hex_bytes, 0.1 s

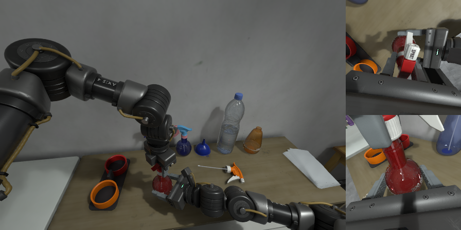R -44 560 338, -80 36 47, 50 -1 86, 76. L -43 466 336, 1 100 3, 69 1 -72, 32. Camera 630, 0 56 83, 100 0 0

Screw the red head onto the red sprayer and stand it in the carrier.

8008008008008008005AB800800800800800800FF8
